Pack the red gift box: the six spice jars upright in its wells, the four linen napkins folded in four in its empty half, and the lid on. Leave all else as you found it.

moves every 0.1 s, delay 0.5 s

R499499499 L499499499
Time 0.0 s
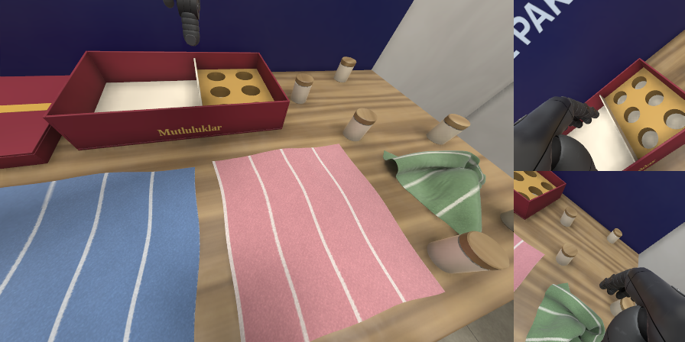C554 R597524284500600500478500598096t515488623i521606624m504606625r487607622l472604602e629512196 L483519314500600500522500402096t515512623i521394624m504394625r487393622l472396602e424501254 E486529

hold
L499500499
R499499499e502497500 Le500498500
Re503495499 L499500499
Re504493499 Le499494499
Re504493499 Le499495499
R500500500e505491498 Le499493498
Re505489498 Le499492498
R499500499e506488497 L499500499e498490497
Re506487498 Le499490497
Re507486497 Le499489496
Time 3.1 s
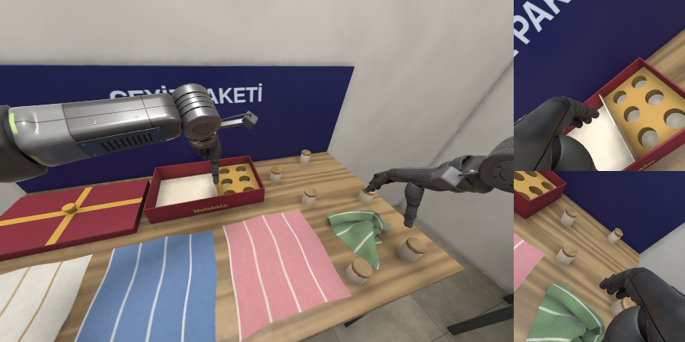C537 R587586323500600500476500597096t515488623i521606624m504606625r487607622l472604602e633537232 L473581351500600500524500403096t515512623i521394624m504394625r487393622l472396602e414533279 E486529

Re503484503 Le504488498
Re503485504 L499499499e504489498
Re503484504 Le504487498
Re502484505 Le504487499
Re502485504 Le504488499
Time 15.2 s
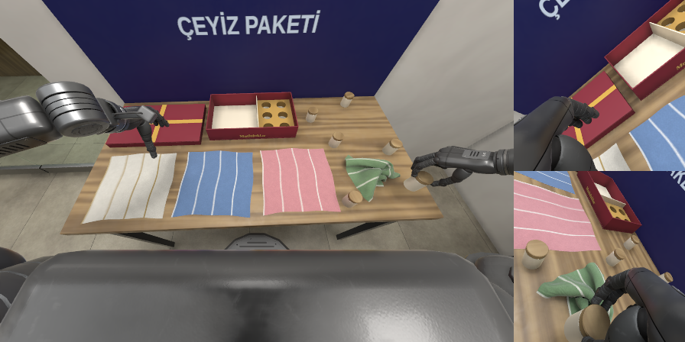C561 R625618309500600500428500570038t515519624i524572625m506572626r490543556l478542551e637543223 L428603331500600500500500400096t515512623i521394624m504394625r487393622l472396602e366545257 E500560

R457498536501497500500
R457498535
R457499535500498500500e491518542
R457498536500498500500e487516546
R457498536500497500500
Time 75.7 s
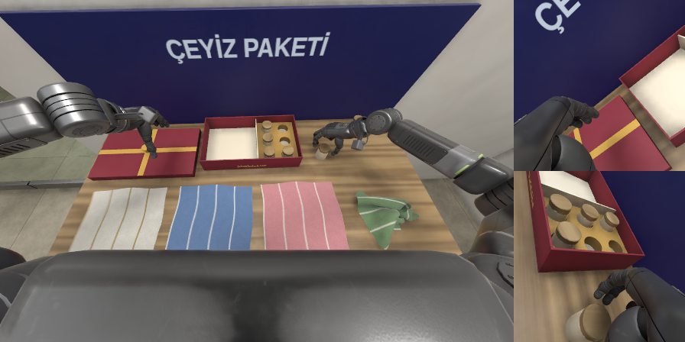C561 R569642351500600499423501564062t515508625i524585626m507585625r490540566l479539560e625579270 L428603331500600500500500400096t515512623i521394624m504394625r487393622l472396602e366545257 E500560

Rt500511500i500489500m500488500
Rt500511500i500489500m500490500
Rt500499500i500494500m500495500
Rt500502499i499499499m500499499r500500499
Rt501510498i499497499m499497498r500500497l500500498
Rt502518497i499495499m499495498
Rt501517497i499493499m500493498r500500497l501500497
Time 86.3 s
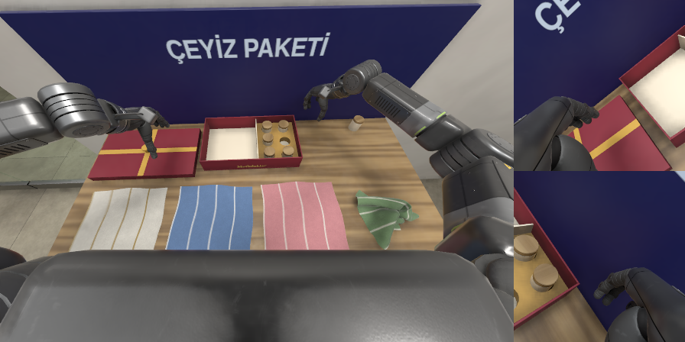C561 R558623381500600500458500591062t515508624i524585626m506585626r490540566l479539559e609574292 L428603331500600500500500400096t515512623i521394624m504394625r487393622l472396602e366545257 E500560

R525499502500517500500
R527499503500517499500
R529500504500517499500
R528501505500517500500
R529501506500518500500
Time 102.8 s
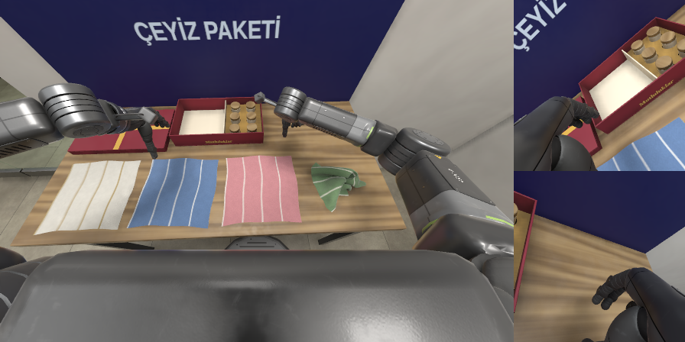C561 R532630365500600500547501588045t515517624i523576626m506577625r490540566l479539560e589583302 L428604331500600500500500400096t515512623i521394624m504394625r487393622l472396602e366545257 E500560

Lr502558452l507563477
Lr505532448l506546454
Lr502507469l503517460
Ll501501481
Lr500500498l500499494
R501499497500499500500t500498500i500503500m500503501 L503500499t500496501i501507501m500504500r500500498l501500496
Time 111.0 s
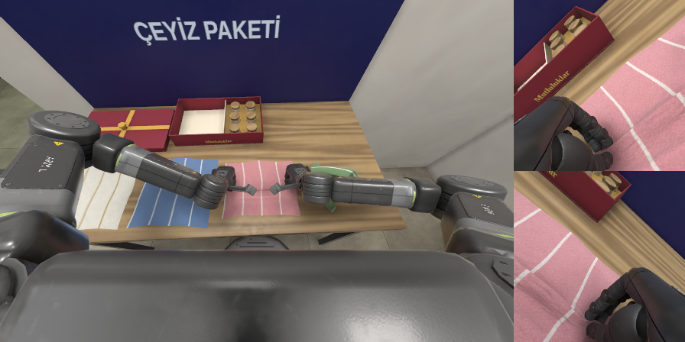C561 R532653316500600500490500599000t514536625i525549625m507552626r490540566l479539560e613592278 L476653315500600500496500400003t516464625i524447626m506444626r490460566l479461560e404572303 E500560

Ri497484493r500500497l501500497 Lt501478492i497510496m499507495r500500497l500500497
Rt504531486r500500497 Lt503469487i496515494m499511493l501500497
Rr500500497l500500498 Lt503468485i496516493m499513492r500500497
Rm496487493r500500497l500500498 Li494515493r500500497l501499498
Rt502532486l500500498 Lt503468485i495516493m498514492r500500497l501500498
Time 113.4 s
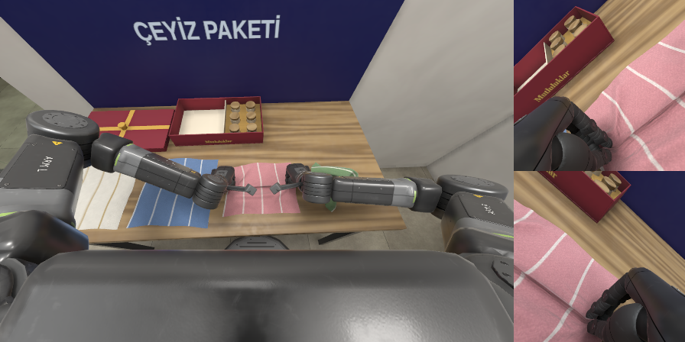C561 R532652316500600500490500599000t515540625i523551626m507551625r490543556l478542551e613592278 L476652314500600500496500400000t515460625i523448626m504450625r490457556l478458551e404571303 E500560

R502474505 L498474504
R502474504 L498474504
R502473505 L498472504
R501473505 L498473504
R501473504 L498473504e497480499
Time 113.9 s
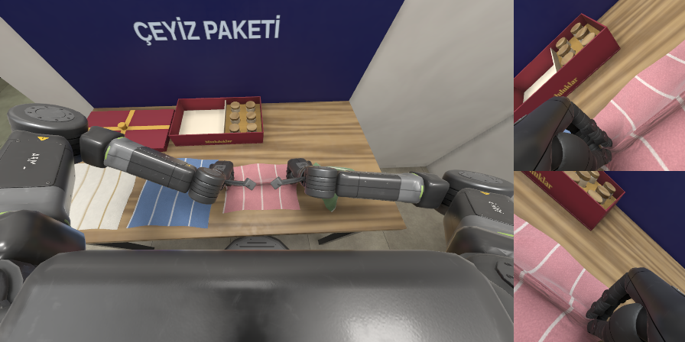C561 R532643317499600500490500599000t515540625i523551626m507551625r490543556l478542551e614587280 L476643315501600500496500400000t515460625i523448626m504450625r490457556l478458551e402564303 E500560

R501473504 L498474504e497480499
R502473504 L498473504e496480498
R502476504 L498476503
R502480503 L498480503
R501488501 L497488501
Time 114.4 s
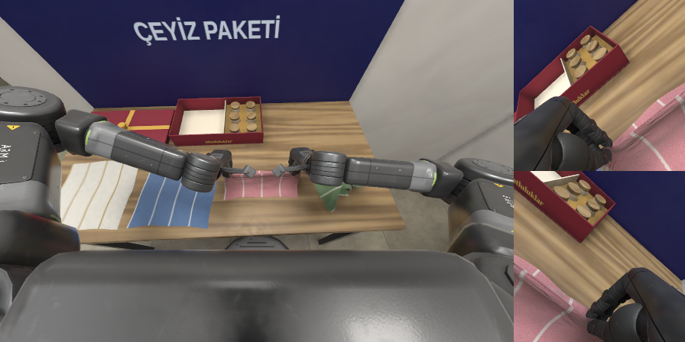C561 R532632319499600500490500599000t515540625i523551626m507551625r490543556l478542551e614583283 L476631317501600500496500400000t515460625i523447626m504450625r490457556l478458551e400558303 E500560

R501493501
L498497500
hold
hold
hold
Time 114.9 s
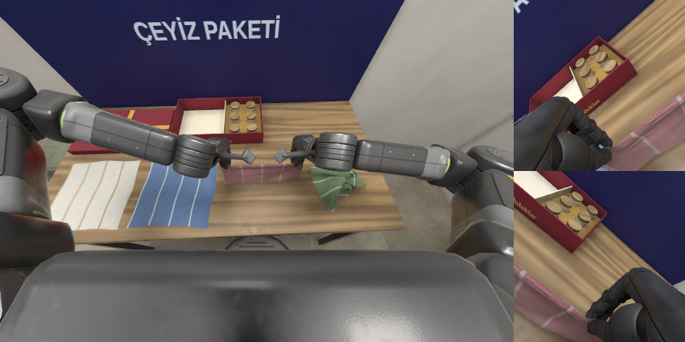C561 R532620321499600500490500599000t515540625i523551626m507551625r490543556l478542551e614578286 L476620319501600500496500400000t515460625i523447626m504450625r490457556l478458551e399550302 E500560

hold
hold
hold
hold
hold
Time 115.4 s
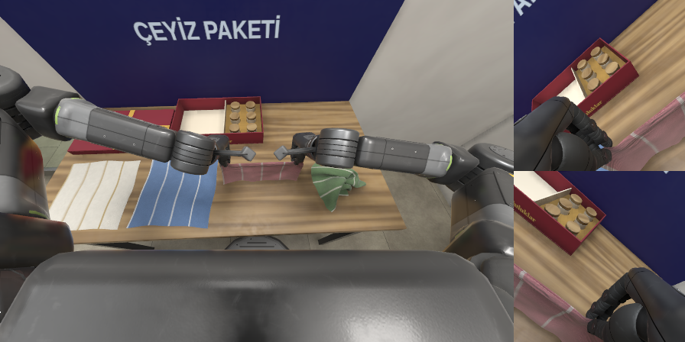C561 R532618322499600500490500599000t515540625i523551626m507551625r490543556l478542551e614578286 L476618320500600500496500400000t515460625i523447626m504451625r490457556l478458551e398549302 E500560

hold
hold
hold
hold
hold
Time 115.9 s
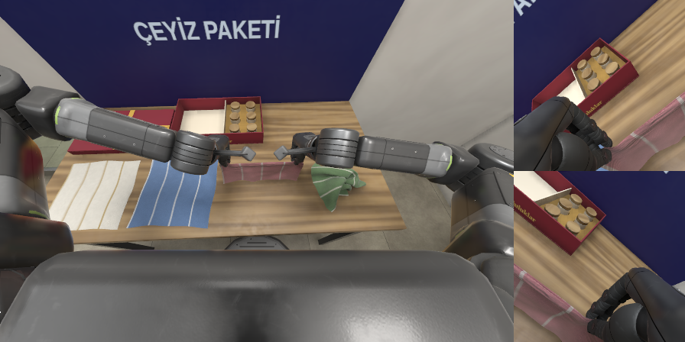C561 R532618322499600500490500599000t515540625i523551626m507551625r490543556l478542551e614577286 L476618320500600500496500400000t515460625i523447626m504451625r490457556l478458551e398549302 E500560

hold
hold
R502503502 L498503502
R502507505 L498507505
R502512509 L498513508
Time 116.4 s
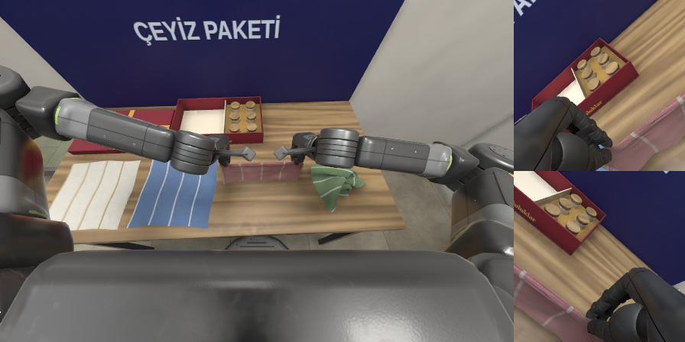C561 R532618322499600500490500599000t515540625i523551626m507551625r490543556l478542551e614577286 L476618320500600500496500400000t515460625i523447626m504451625r490457556l478458551e398549302 E500560

R501515511 L497516511
R501517513e499503499 L497518512
R501517513 L497517513
R501517514 L498517514
R501517514 L497517514e504505502
R501517514 L497517514e504505502
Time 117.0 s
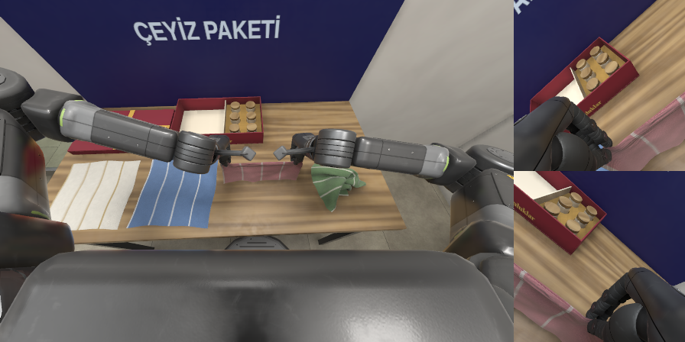C561 R532622324499600500490500599000t515540625i523551626m507551625r490543556l478542551e613579286 L476622322500600500496500400000t515460625i523447626m504451625r490457556l478458551e399551302 E500560

R501516514 L497516514
R501516514 L497516514
R501516514 L498517514
R501516515 L498517514
R502516515 L497516514
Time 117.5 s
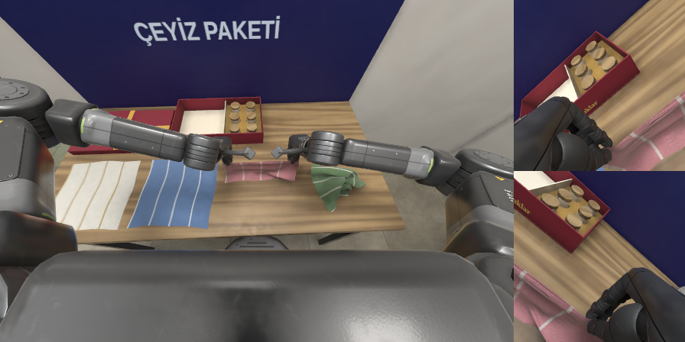C561 R532630330500600500490500599000t515540625i523551626m507551625r490543556l478542551e612581286 L476630328500600499496499400000t516460625i523447626m504451625r490457556l478458551e400555303 E500560

R502516515 L497516515
R501515514 L497515515
R501514514 L497514514
R501512514e495501504 L497512513e506504503
R501510514 L497510514
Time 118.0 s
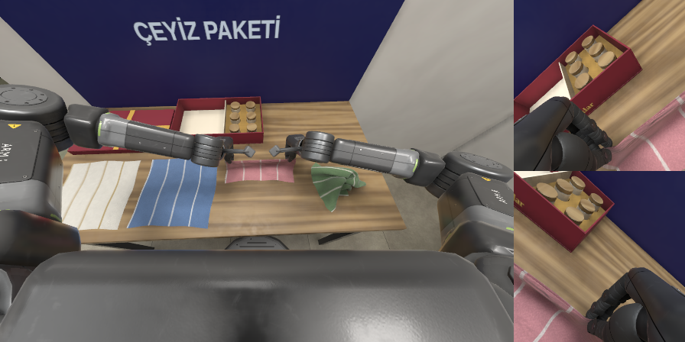C561 R532639338500600500490500599000t515540625i523551626m507551625r490543556l478542551e609585287 L475639336500600500496500400000t516460625i523447626m504451625r490457556l478458551e402560303 E500560

R502509514 L497510514
R502509514 L497510513
R501509513 L497510513
R501507511 L497507511
R502505508 L497505508
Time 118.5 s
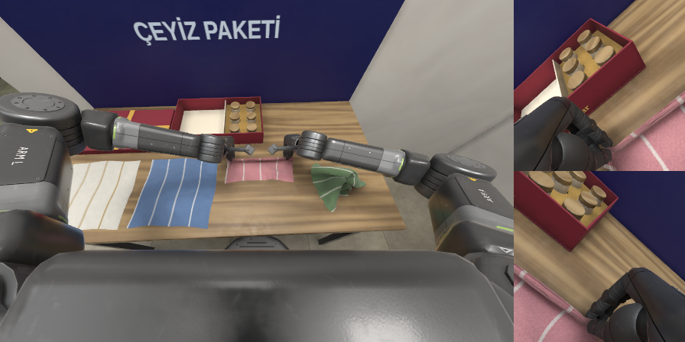C561 R531646345500600499490501599000t515540625i523551626m507551625r490543556l478542551e606587288 L475646342500600500496500400000t516460625i523447626m504451625r490457556l478458551e404563304 E500560

R502502505 L498503504
L498501501
hold
hold
Rt503530486i496484493m498487492 Lt503471487i496517493m501511494
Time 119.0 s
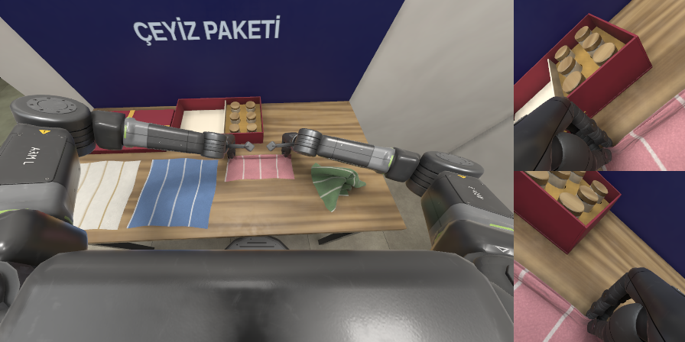C561 R531651351500600500490500599000t515540625i523551626m507551625r490543556l478542551e603588290 L475651349500600500496500400000t516460625i523447626m504451625r490457556l478458551e406565305 E500560

Rt502517492i499494497m499496496r500499502l501499502 Lt501484493i500505498m502503497r500502502l501501502
Rt500497498i500510501m499510499r500498506l501498505 Lt499504498i499492500m501488500r500501503l501501503
Rt499485499i499513499m499517500r500497509l501497506 Lt497515500i498483500m499484500r500501506l500501505
Rt499482500i500518499m500518501l500499506 Lt497518500i499484499m500481501r500501505l500501504
Ri500513499m500511501r500499505 Li499489499m500489501
Rt500495500i500507500m500503500l500500502 Lt500505500i499497499m500496500r500500502l500500502
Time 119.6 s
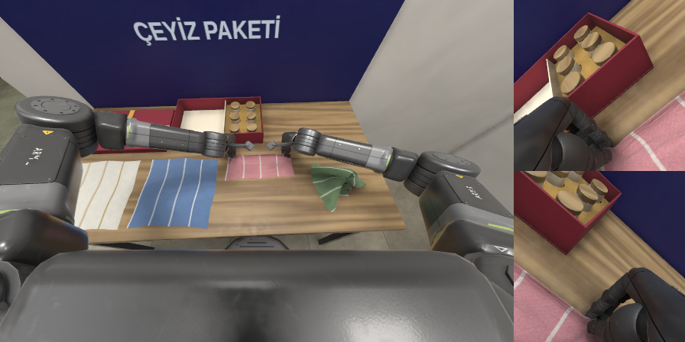C561 R531652352500600500490500599000t516540625i525550626m508551625r490543556l478542551e603589290 L475652350500600500496500400000t517460625i526449626m506450625r490457556l478458551e406565305 E500560

Ri500501500 Lr500500502l500500502
Lr500500502
Lt500499500r500500502
Lr500500502l501500501
hold
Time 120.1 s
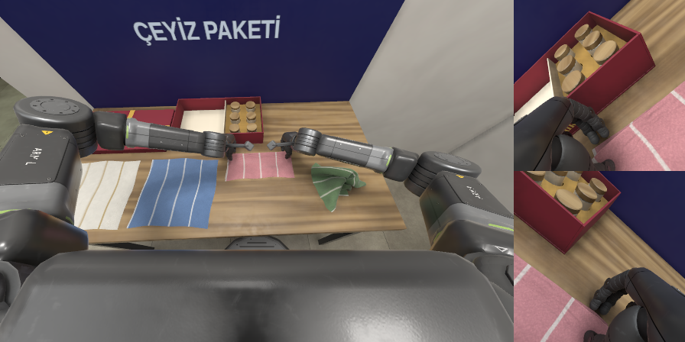C561 R532652353500600500490500599029t515525624i524568625m506570625r490540565l479539558e603589290 L474652350500600500496500400030t515475624i524431626m506430625r490459562l478460556e406565305 E500560

Lr500501501l501501501
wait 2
R500496499 L500496499
R500493499 L500493499
R500490499 L500490499
R500488499 L500488499
R500487499 L499486499e499490501
R501485499 L499484500
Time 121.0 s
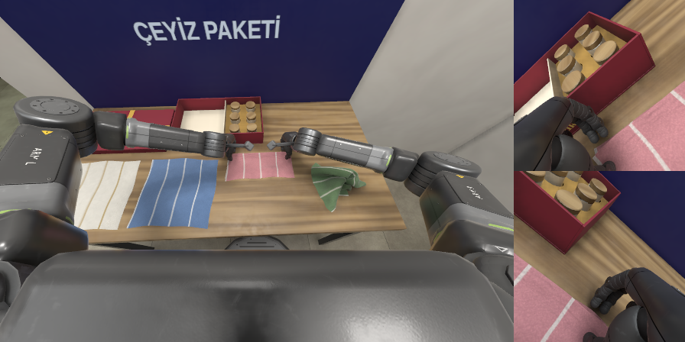C561 R532652353500600500490500599031t515524624i524570625m506570625r490540566l479539559e603589290 L474652350500600500496500400030t515476624i524431625m506430625r490460566l479461560e406565305 E500560

R503481499 L497481499
R504476499e507486502 L496477499
R504474499 L495474499
R504475499 L496474499
R504480499 L497480499
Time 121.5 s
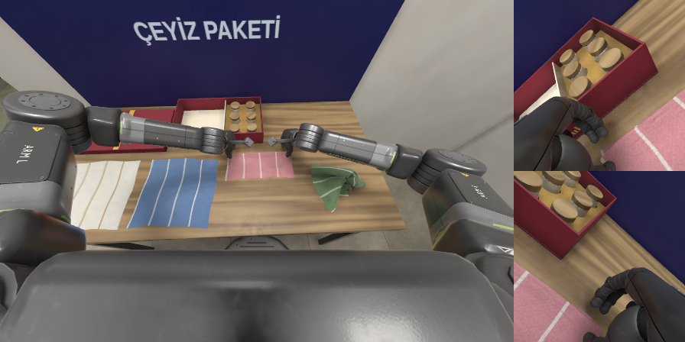C561 R532647352500600500490500599031t515524624i524570625m506570625r490540566l479539559e604587290 L474647350500600500496500400030t515476624i524431625m506430625r490460566l479461560e405562305 E500560

R503485500 L497486499
R501493499 L498492500
hold
hold
hold
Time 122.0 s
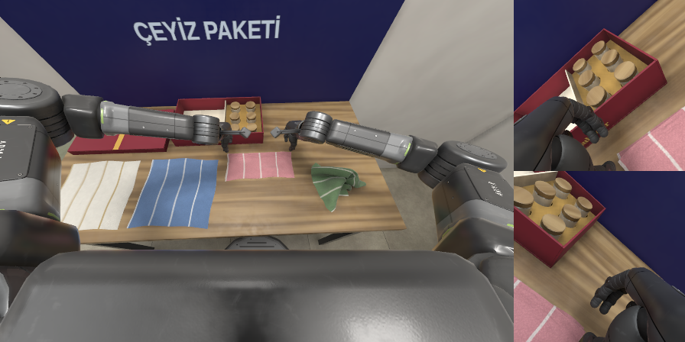C561 R534635353500600500490500599031t515524624i524570625m506570625r490540566l479539559e607581291 L472635350500600500496500400030t515476624i524431625m506430625r490460566l479461560e401555304 E500560

hold
R502498499 L502500498500503500500t500497500i500503500m500503500e502498501
R505496498 L505500497500507500500t501494499i500502500m500503499r500500499e502497501
R509495497500501500500 L509500496501511500500t500499500i500501500m500502500r500499500e501495501
R511494496500502500500 L511500495501515500500t500496499i500502499m500502499e500497500
R512494495 L512500495500516500500t501489497i499506498m500506498r500500497l500500498
R512493495501502500500 L511499496500516500500t500499500i500500501m500501500r500501500l499500500
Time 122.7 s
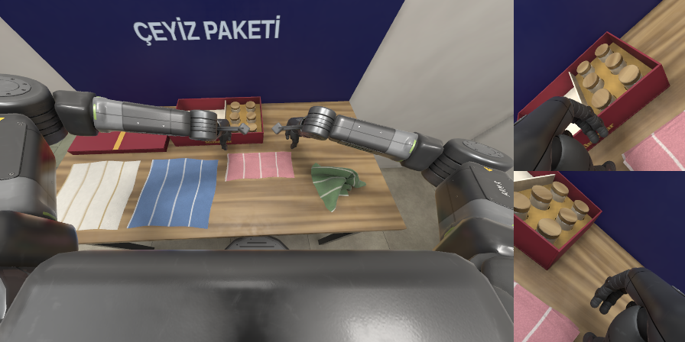C561 R534633352500600500490500599031t515524624i524570625m506570625r490540566l479539559e607580291 L472633350500600500496500400030t515476624i524431625m506430625r490460566l479461560e401554303 E500560

R513494496 L512500495500517500500t500496499i500502500m500502500r500500499l500500499
R512493496500502500500 L512500495500517500500t499507502i501498501m500497502r500500502l500500501
R512493496 L512500495500517500500r500500501
R512494495500502500500 L512500495500516500500i500498501
R513494496 L512500495500516499500
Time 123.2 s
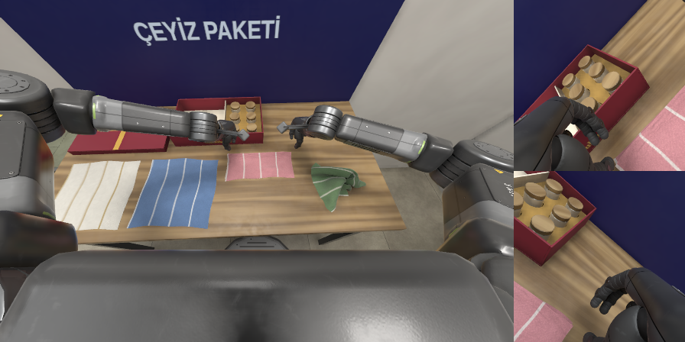C561 R538632351500600500492500600031t515524624i524570625m506570625r490540566l479539559e610578289 L476634349500600500477500403018t515469623i523435624m506435624r490459566l479461559e401552303 E500560

R512494496500502500500 L512500495500516499500e507491504
R512493496 L511500496500517500500
R512493495500502500500 L511501496500517500500
R512493495 L512501495500516500500
R512494495500502500500 L512502495500516500500e510494505
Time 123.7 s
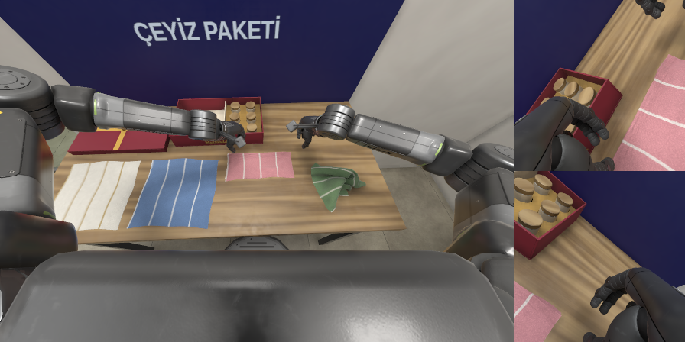C561 R545629349500600500495500600031t515524624i524570625m506570625r490540566l479539559e616576284 L483634347499600500447500415023t515472624i524434625m506434625r490460566l478461559e402550304 E500560

R512494495 L511502495500516500500e510497505
R512494495500502500500e507492493 L511503495500517500500e512497505
R512494495 L512504495500517500500e513498506
R512493495 L513503496501517500500e514498506
R512495493 L512507496500516500500e510508505
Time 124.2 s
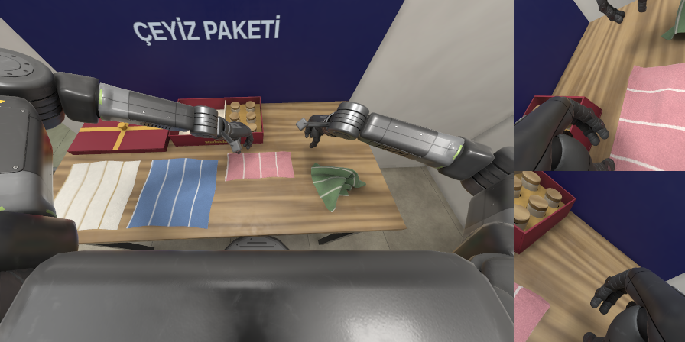C561 R551626348500600500498500600031t515524624i524570625m506570625r490540566l479539559e620573280 L489635345500600500425500434024t515472624i524434626m506434625r490460566l478461559e408545307 E500560

R511494494 L511506496500516500500e505514503
R511496493 L511508495500517500500e502524502
R511494494 L511505496501517499500e502525501
R511495493 L510507496500517499500
R511494493 L509507496500516500500
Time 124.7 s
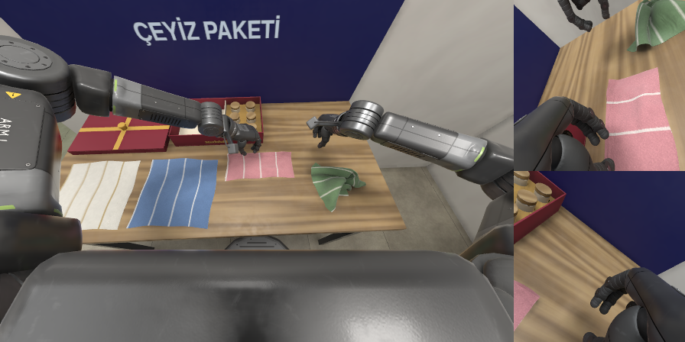C561 R557624346500600500500500600031t515524624i524570625m506570625r490540566l479539559e623571276 L494637343499600500411499455024t515472624i524434626m506434625r490460566l478461559e413545309 E500560

R511495493 L508510496500513500500
R511495493 L506512497500509500500
R511495493 L503515498500505500500
R510495493 L501515499
R509495494 L500513499
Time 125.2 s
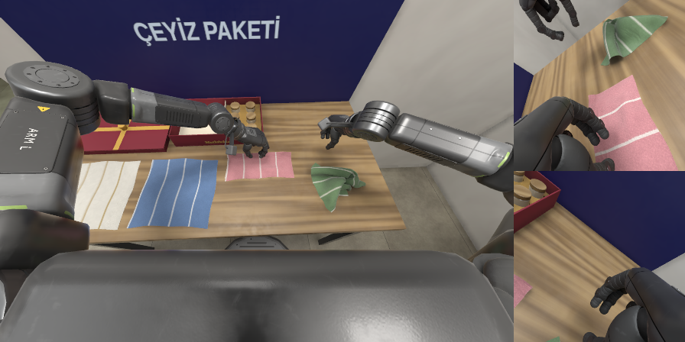C561 R563622343500600500500500600031t515524624i524570625m506570625r490540566l479539559e627568271 L500641342500600500402500482024t515472624i524434626m506434625r490460566l478461559e415555310 E500560

R506497496 L499509499
R503498497 L499505499
hold
hold
hold
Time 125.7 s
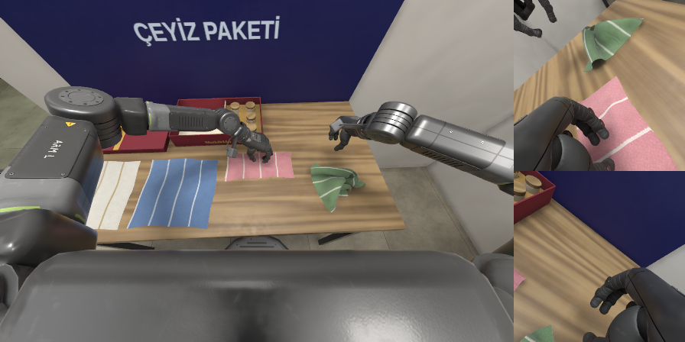C561 R569620340500600500500499600031t515524624i524570625m506570625r490540566l479539559e631565265 L503648341500600500400500496024t515472624i524434626m506434625r490460566l478461559e417565310 E500560

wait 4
R499498499 L499500499
L499501499
L498502500
L499503500
L499504499
L499504499
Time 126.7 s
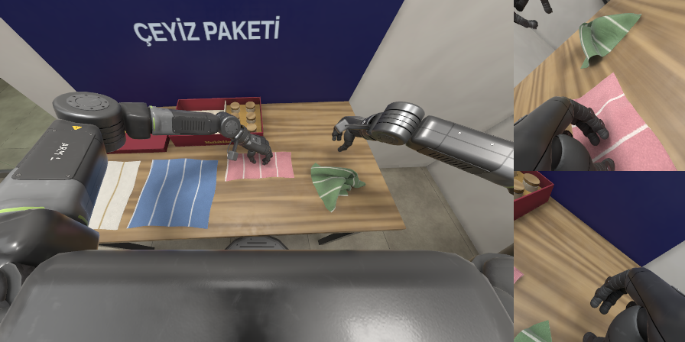C561 R571619339500600500500500600031t515524624i524570625m506570625r490540566l479539559e632564263 L503651341500600500400500496024t515472624i524434626m506434625r490460566l478461559e418567310 E500560

hold
L499501500e501499501
L499501499e501498501
L499500499
hold
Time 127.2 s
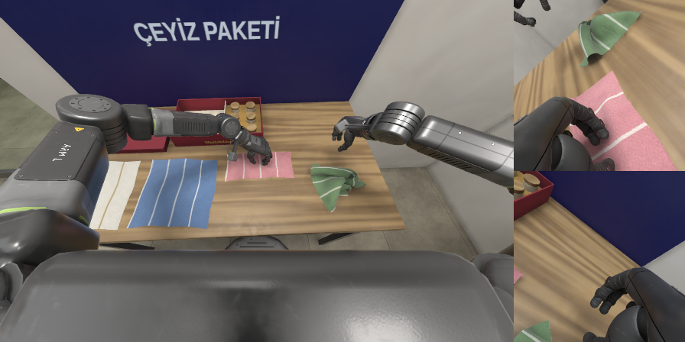C561 R571619339500600500500500600031t515524624i524570625m506570625r490540566l479539559e632564263 L503652341500600500400500496024t515472624i524434626m506434625r490460566l478461559e418568310 E500560

hold
hold
hold
Lt500495500i500506500m500505500
hold
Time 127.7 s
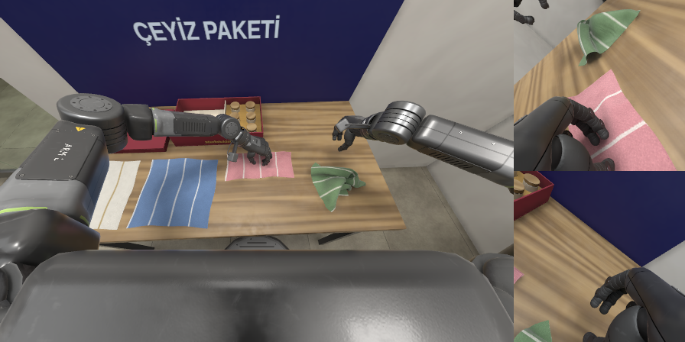C561 R571619339500600500500500600031t515524624i524570625m506570625r490540566l479539559e632564263 L503653341500600500400500496024t515472624i524434626m506434625r490460566l478461559e419568310 E500560

Lt500495500i500506500m500506500
Lt500496500i500507499m500506499
Lt500496500i500506499m500506499
Lt500496500i500506500m500505500
Lt500496500i500504500m500504500
Lt500496500i500505500m500505500
Lt500495500i500506500m500505500
Lt500494500i500505499m500506500
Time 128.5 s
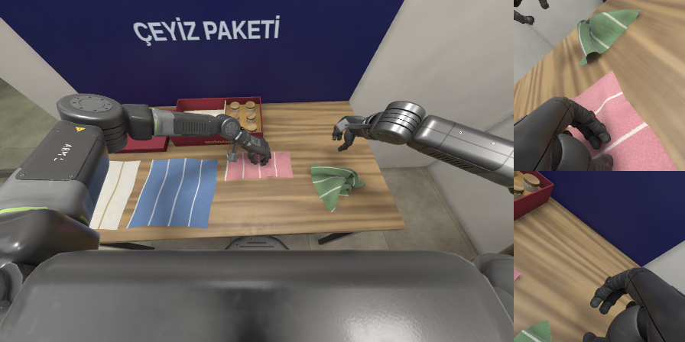C561 R571619339500600500500500600031t515524624i524570625m506570625r490540566l479539559e632564263 L503653341500600500400500496011t515467624i524441626m506441625r490460566l478461559e419568310 E500560

Lt500493499i500505498m500506499
Lt501491497i499505498
Lt502479493i497509497m499510495r500499498l501500498
Lt504469487i495512495m498514492r500500497
Lt504466485i495513494m498514491l501500497
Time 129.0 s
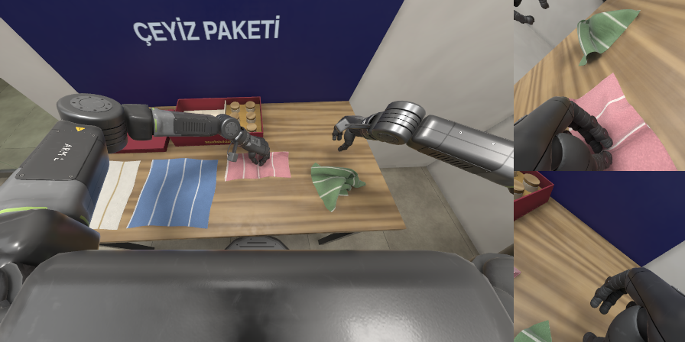C561 R571619339500600500500500600031t515524624i524570625m506570625r490540566l479539559e632564263 L503653341500600500400500496001t515463625i524448626m506447626r490460566l478461559e419568310 E500560

Lr500500497
Lr500500497l501500497
R499499499 Lr500500497
Li496514493r500500497l500500498
Lr500500497l500500498
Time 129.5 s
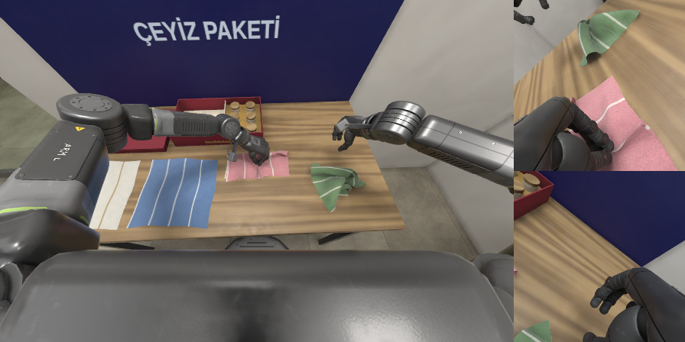C561 R571619339500600500500500600031t515524624i524570625m506570625r490540566l479539559e632564263 L503653341500600500400500496000t515461625i525453625m507451626r490460564l479461558e419568310 E500560

hold
Li496515493r499499498l500499498
hold
hold
Lr500499499l500499499
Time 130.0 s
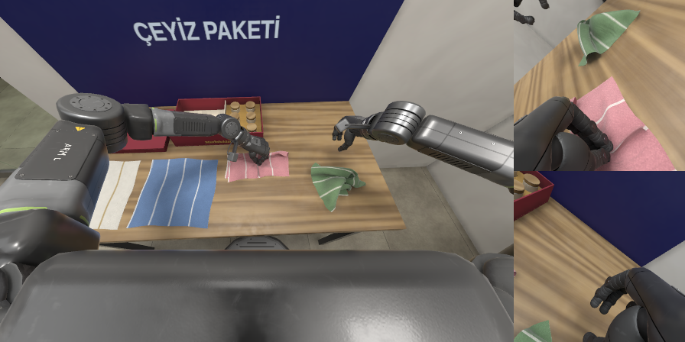C561 R571619339500600500500500600031t515524624i524570625m506570625r490540566l479539559e632564263 L503653341500600500400500496000t513460625i523452625m505452625r491460560l479461554e419568310 E500560

Li494513494
L499499499r500499499l500499499
L499497499r500498499
L499494499l500499500
L499491499
L499488499
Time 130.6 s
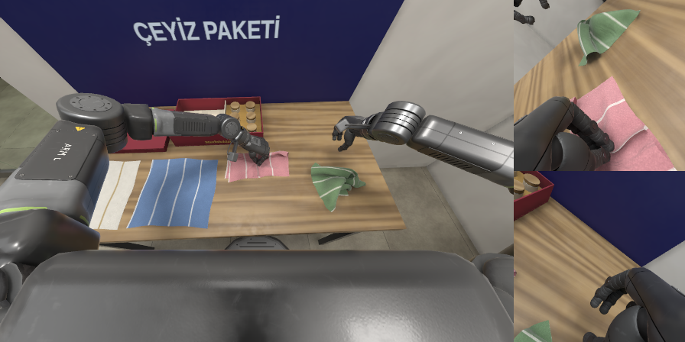C561 R571619339500600500500500600031t515524624i524570625m506570625r490540566l479539559e632564263 L503653341500600500400500496000t514459625i525453625m505451625r490459557l479459551e419568310 E500560

L499488499
L500489499
L500489500
L499490500
L499492499
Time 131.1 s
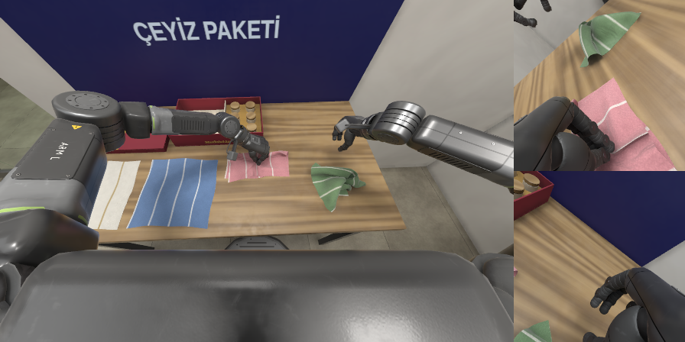C561 R571619339500600500500500600031t515524624i524570625m506570625r490540566l479539559e632564263 L503650341500600500400500496000t514459625i525455624m505451625r490457556l478458551e418567310 E500560

hold
hold
hold
L499501500
L499503499
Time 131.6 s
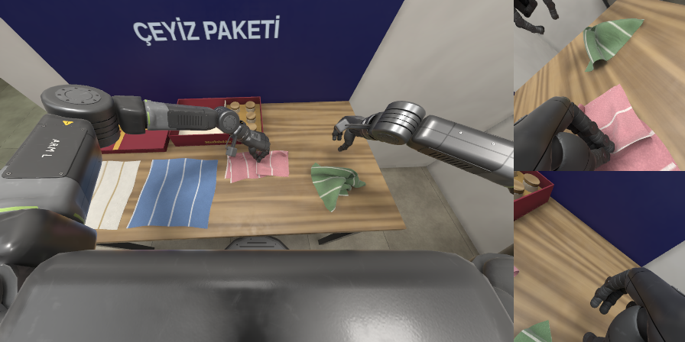C561 R571619339500600500500500600031t515524624i524570625m506570625r490540566l479539559e632564263 L503646341500600500400500496000t514459625i525455624m505451625r490457556l478458551e417563310 E500560

L499506499
L499508499
L499509499
L499509499e504503501
L499509499e503505500
L499508500e503505500
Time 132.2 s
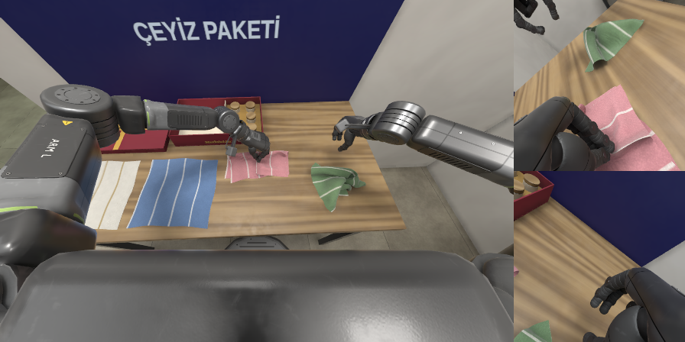C561 R571619339500600500500500600031t515524624i524570625m506570625r490540566l479539559e632564263 L503646341500600500400500496000t514459625i525455624m505451625r490457556l478458551e417563310 E500560

L499507499
L499505499
hold
L499501499
hold
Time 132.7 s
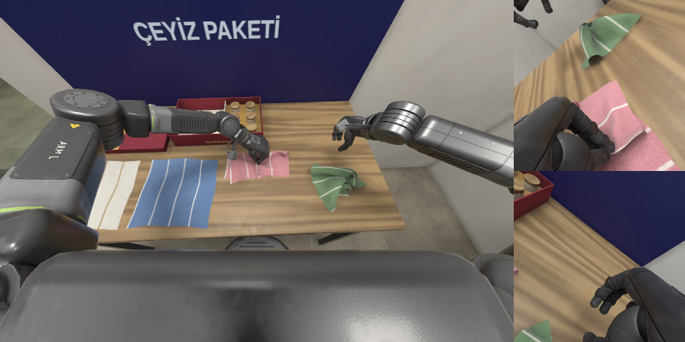C561 R571619339500600500500500600031t515524624i524570625m506570625r490540566l479539559e632564263 L503650341500600500400500496000t514459625i525455624m505451625r490457556l478458551e418566310 E500560

hold
Lt505471486i494511495
Lt504481491i497504498m500505496r500501502l500501501
Lt502501497i499490501m501490499r500501504l501501503
Lt501515500i500480502m501484500r500503507l501503506
Lt501519501i500479501m501480501r500502507l501502507
Li499481499
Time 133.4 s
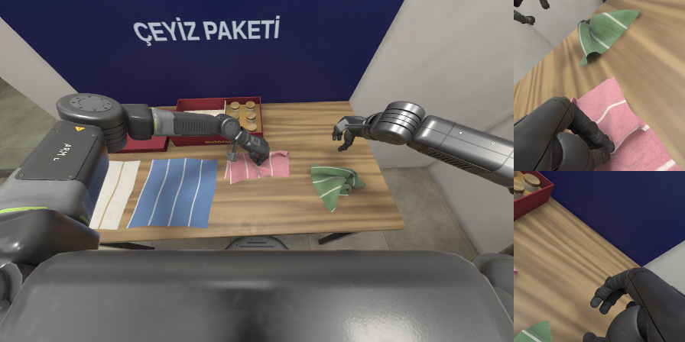C561 R571619339500600500500500600031t515524624i524570625m506570625r490540566l479539559e632564263 L503653341500600500400500496000t514459625i525455624m505451625r490457556l478458551e419568310 E500560

Lt500506501i498484499m500494501
Lt500501500i498489499r500500502l500500501
Li500500501
Li501505501
Lt500497500i501498501m500501500
Lt501492499i500498500m500503499r500500499l500500499
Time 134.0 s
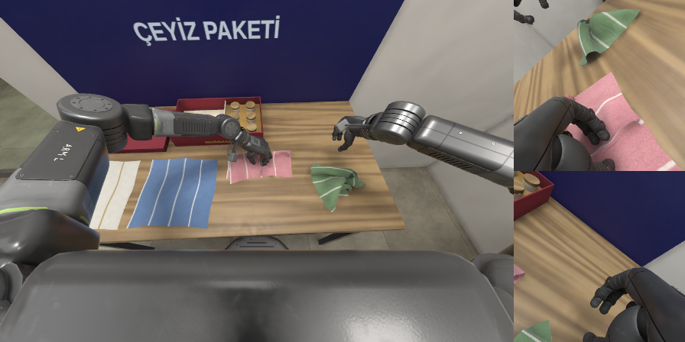C561 R571619339500600500500500600031t515524624i524570625m506570625r490540566l479539559e632564263 L503653341500600500400500496027t515475624i524434625m507431625r490460564l479461558e419568310 E500560

Lt501488498i500500499m500505499r500500497l501500497
Lt501492498
Lt499507501i501505501m500497501r500500501l500500501
Li501504501m500496501
hold
